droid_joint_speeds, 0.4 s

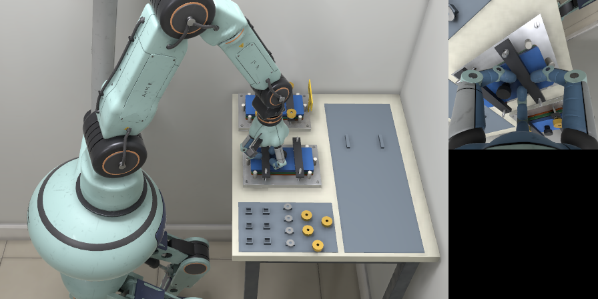R joints -19 10 132 -9 27 -92, 310 113 34, 2 0 -100, -49 87 -1, 24, tips 0 -21 131, 19 11 131, -16 7 131. Torso joints 192. Base. Camera 194 -843 1209, 0 64 -77, 100 -1 -1

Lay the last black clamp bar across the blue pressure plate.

[0.00, 0.00, 0.00, 0.00, 0.00, 0.00, 0.85, 0.000, 0.000, 0.000, 0.012, 0.009, 0.006, -0.008, -0.001, 0.005, 0.000, 0.000, 0.000, 0.000]
